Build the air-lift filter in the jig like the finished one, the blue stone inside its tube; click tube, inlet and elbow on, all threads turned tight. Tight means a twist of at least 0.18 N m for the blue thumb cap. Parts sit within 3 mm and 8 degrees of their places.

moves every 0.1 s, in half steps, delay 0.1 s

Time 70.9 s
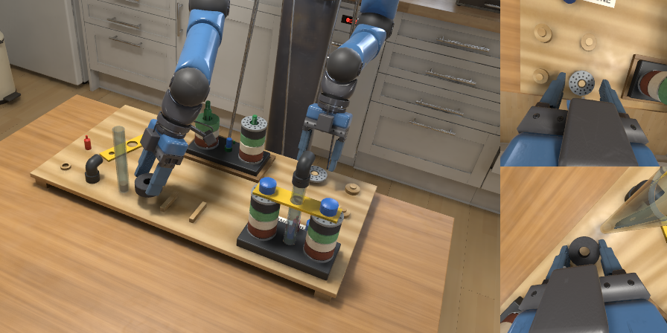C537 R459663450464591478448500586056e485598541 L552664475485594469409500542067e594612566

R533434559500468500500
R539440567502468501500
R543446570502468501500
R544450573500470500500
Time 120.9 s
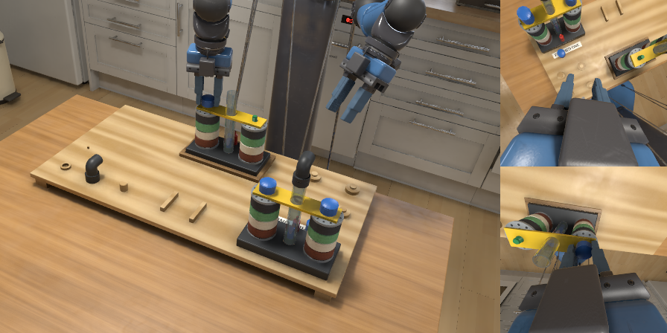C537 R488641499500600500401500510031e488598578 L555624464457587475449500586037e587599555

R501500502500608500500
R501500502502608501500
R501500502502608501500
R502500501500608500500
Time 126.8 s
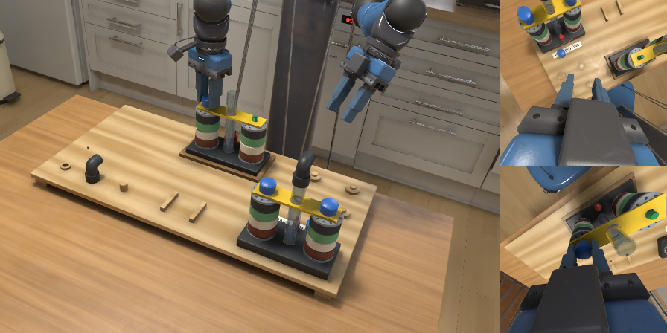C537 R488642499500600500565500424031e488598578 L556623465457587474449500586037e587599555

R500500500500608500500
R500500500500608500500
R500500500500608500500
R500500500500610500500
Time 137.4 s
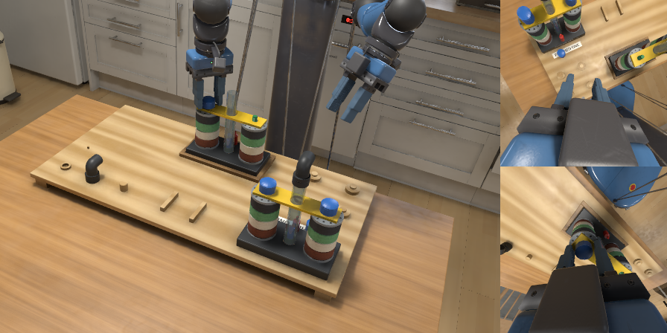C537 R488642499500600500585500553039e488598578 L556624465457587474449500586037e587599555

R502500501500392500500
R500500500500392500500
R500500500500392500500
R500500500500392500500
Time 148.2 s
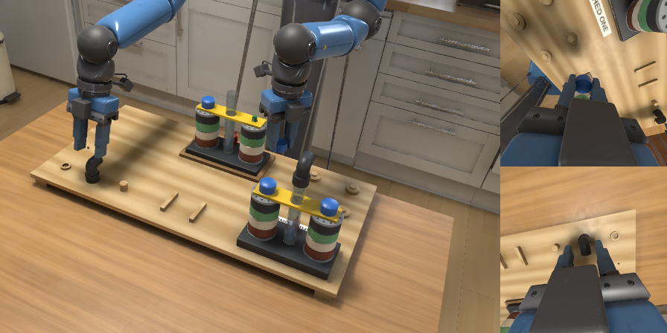C537 R426657465489597477410500543043e467585549 L527644467500600499411500455031e574597531

L455464573500462500500
L458474567500462500500
L470492550502468501500
L481506530502478501500
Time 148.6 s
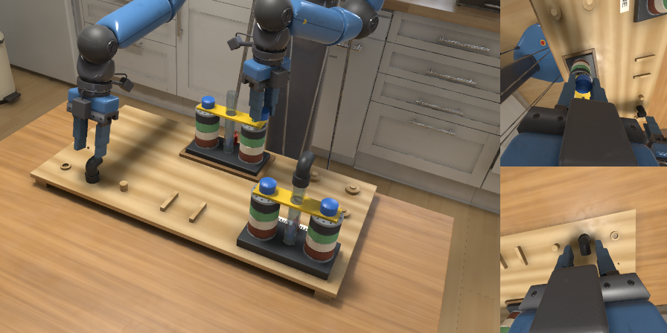C537 R426657465489597477410500543043e467585549 L518637481500600499425500434031e574597537

L490506512500488500500
L497502503
hold
hold
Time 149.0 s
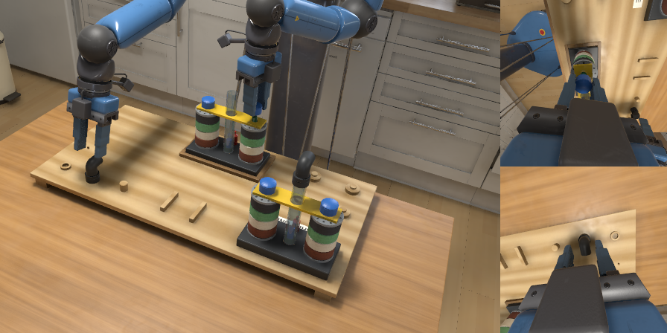C537 R426657465489597477410500543043e467585549 L514637487501600500435500424031e574597538

L502506499
L503512497
L503516497
L501518498
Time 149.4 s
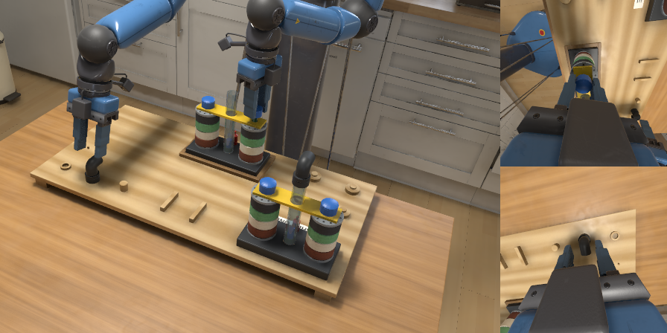C537 R426657465489597477410500543043e467585549 L515639487500600500435500424031e574598538

L500512500
hold
hold
hold
L500502500499546502500
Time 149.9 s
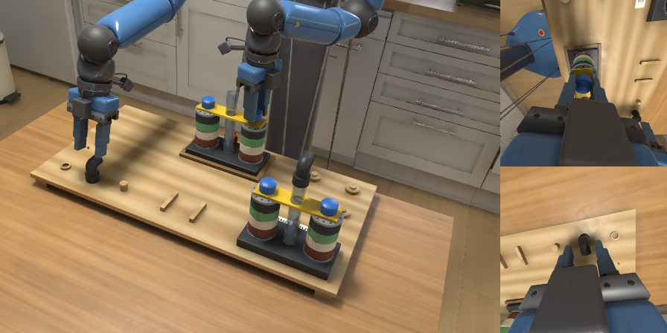C537 R426657465489597477410500543043e467585549 L515641487501600500435500424031e574598538

L500502500500592500500
L500502500500608500500
L500502500500610500500
L502502501500610500500
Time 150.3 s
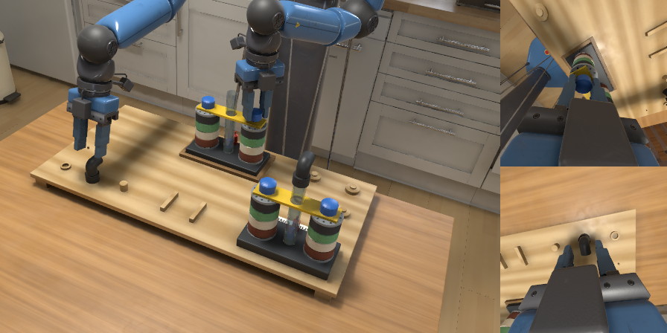C537 R426657465489597477410500543043e467585549 L515641487500600500405500468031e574598538

L502502501500610500500
L502502501500610500500
L502502501500610500500
L502502501501610498500
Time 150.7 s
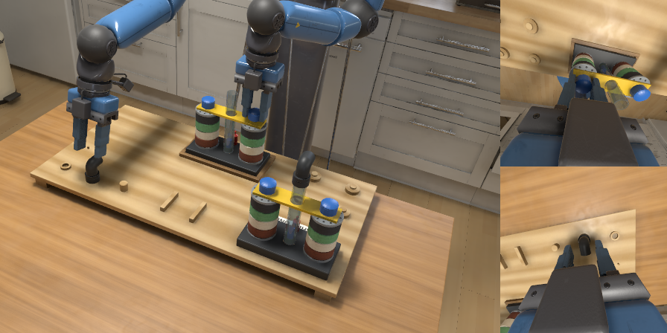C537 R426657465489597477410500543043e467585549 L515641487500600500413500549031e574598538

L502502501501610498500
L502502501500610500500
L504502501500610500500
L504502499498610499500
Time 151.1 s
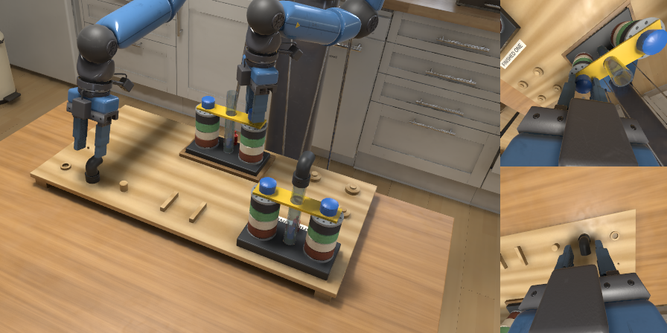C537 R426657465489597477410500543043e467585549 L514641487499600500478500597031e574598538

L504502499498610499500
L502502499498610499500
L502502499498610499500
L502502499498608499500
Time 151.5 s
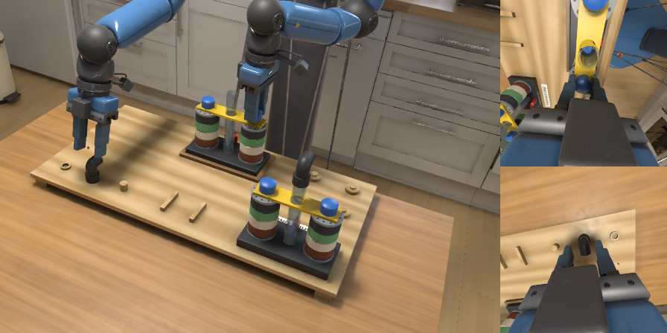C537 R426657465489597477410500543043e467585549 L514641487500600500558500582031e574598538

L502502499498608499500
L503502497498610499500
L503502497498610499500
L503502497500610500500
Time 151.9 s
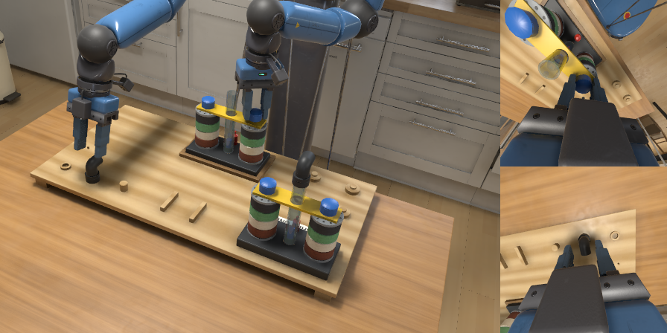C537 R426657465489597477410500543043e467585549 L515641487500600500599500513031e574598538

L501502496500602500510
L501500498498570499508
L501500498500536500500
L501500498500514500500
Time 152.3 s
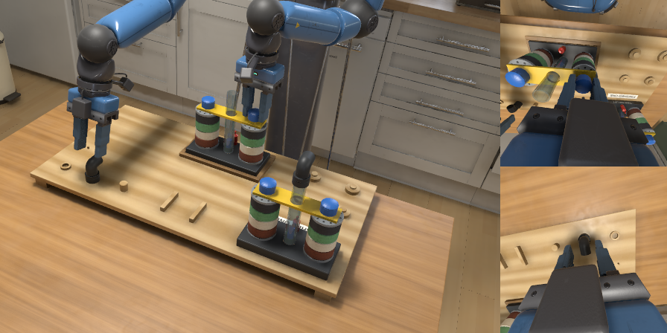C537 R426657465489597477410500543043e467585549 L515641487500600500584500445038e574598538

hold
hold
hold
hold
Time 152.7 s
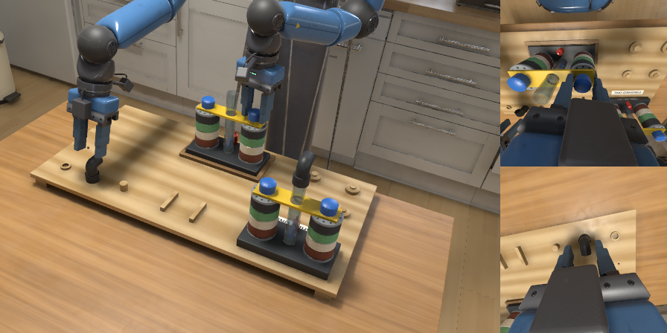C537 R426657465489597477410500543043e467585549 L515641486500600500580500440039e574598538

hold
L500500500500454500500
L500500500500408500500
L500500500500394500500
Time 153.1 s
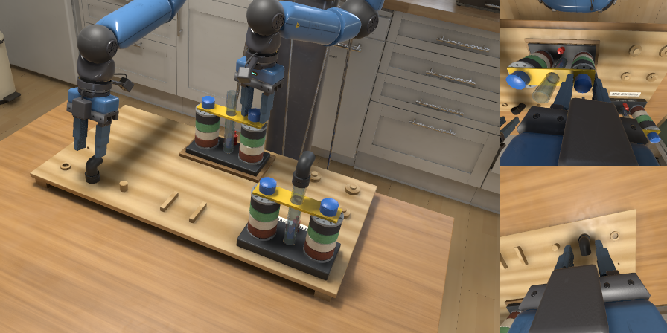C537 R426657465489597477410500543043e467585549 L515641487500600500588500452039e574598538

L500500500500392500500
L500500500500392500500
L500498500499392502500
L500498500500392500500
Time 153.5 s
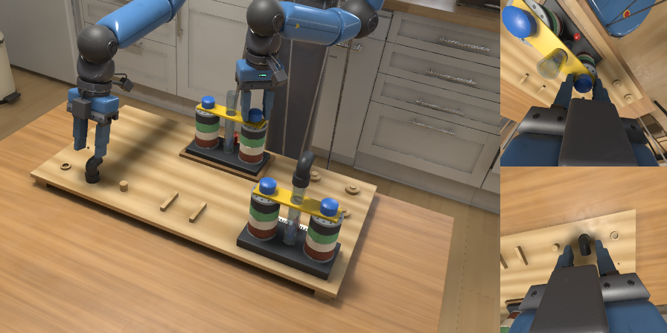C537 R426657465489597477410500543043e467585549 L515641487500600500595500531039e574598538

L501500502500392500500
L499500502500392500500
L500500500500392500500
L500500500500392500500
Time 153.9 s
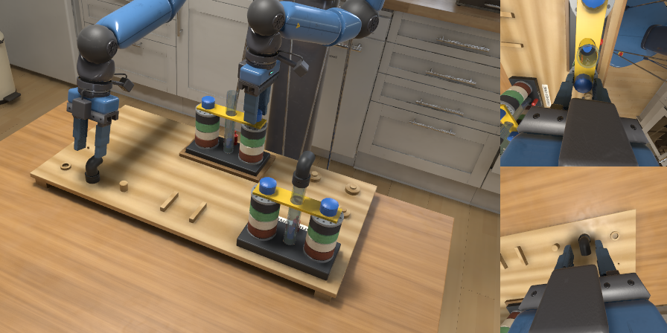C537 R426657465489597477410500543043e467585549 L515641487500600500541500591039e574598538

L500500500500392500500
L500498500500392500500
L502498501500392500500
L502500501500392500500
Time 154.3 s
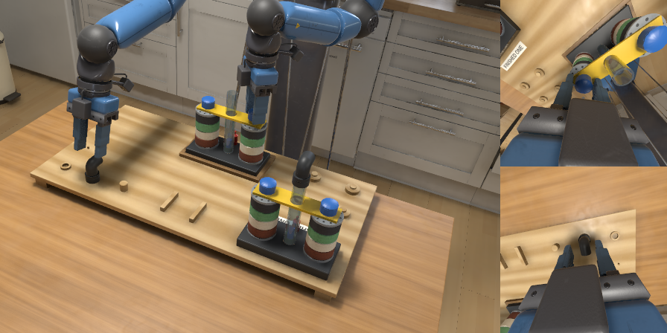C537 R426657465489597477410500543043e467585549 L515641487500600500461500592039e574598538

L500500500500392500500
L500500500500392500500
L499500502500392500500
L500500500499392502500
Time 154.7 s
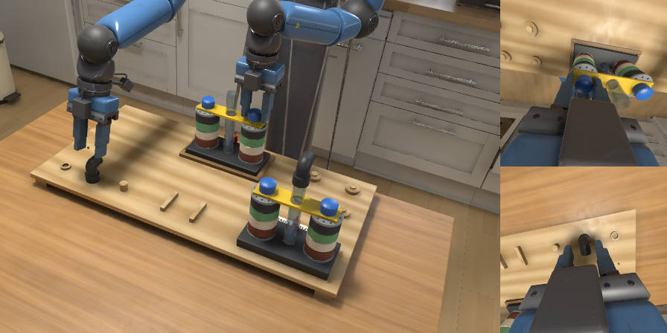C537 R426657465489597477410500543043e467585549 L515641486500600500406500534039e574598538

L500498500499392502500
L500498500500392500500
L500500500500392500500
L500500500500392500500
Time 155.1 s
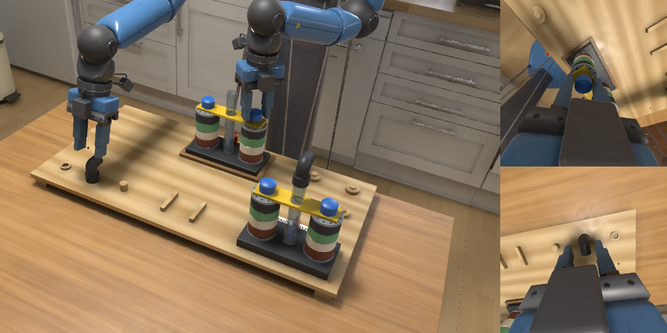C537 R426657465489597477410500543043e467585549 L515641486500600500411500454039e574598538

L501500502500392500500
L500498500500392500500
L500498500500392500500
L500500500499392502500
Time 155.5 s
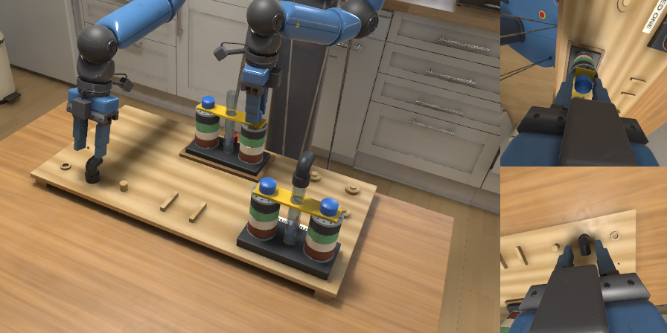C537 R426657465489597477410500543043e467585549 L515641487500600500474500404039e574598538

L500500500499398502487
L500500500500430500500
L499500502500466500500
L499500502500486500500
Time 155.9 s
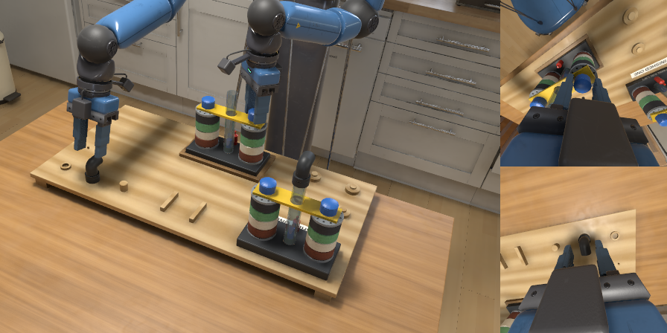C537 R426657465489597477410500543043e467585549 L515641486500600500539500408039e574598538

hold
hold
hold
hold
L502498499500546500500
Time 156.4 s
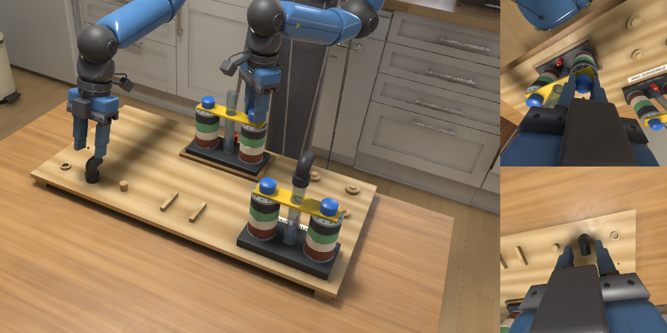C537 R426657465489597477410500543043e467585549 L515641487500600500548500412031e574598538

L502498499500592500500
L502498499500608500500
L500498500500610500500
L500498500498608499500
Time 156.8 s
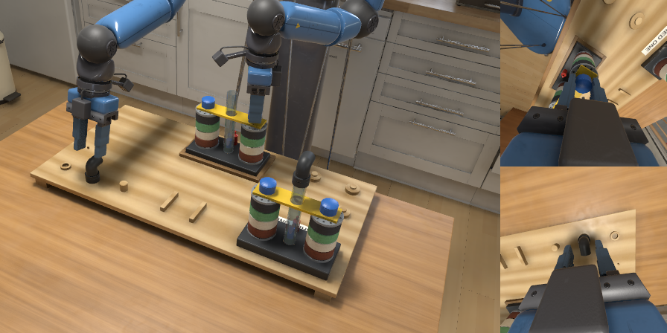C537 R426657465489597477410500543043e467585549 L515641487500600500485500401031e574598538

L502498499500608500500
L502498499500608500500
L501500498498608499500
L500500500498608499500
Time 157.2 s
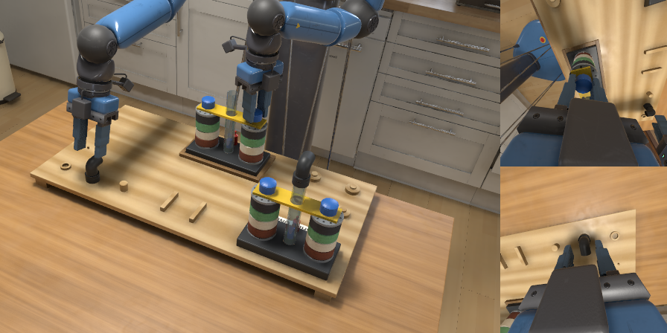C537 R426657465489597477410500543043e467585549 L515641487500600500417500444031e574598538

L500500500500610500500
L500500500500608500500
L500498500500608500500
L500498500500608500500
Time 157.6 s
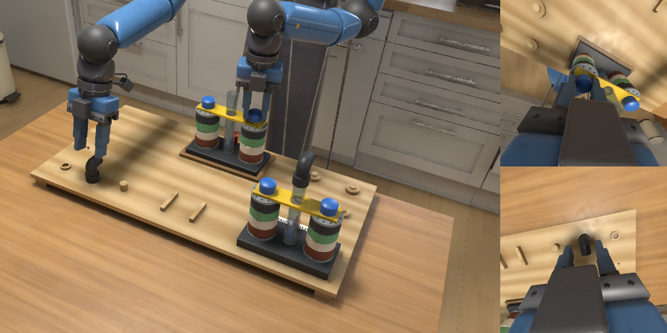C537 R426657465489597477410500543043e467585549 L515641487500600500403500523031e574598538

L500498500500608500500
L500498500500608500500
L500498500500608500500
L500498500500608500500
